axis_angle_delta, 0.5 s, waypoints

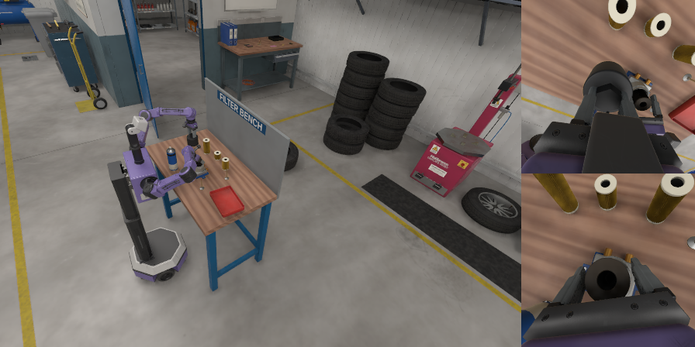R 492 30 1126, 47 31 -82, 55 -83 0, 79. L 504 195 1281, -1 0 -100, 42 -91 0, 41. Base. Camera -13 -1639 2517, 43 62 -66, 86 -50 9

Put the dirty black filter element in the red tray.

right position: 0.0 0.0 0.2; rotation: 0.27 -0.66 -0.70 0.4; gripper: 5.1
left position: -0.1 0.0 0.1; gripper: 3.2
base: 0.0 0.0 0.0
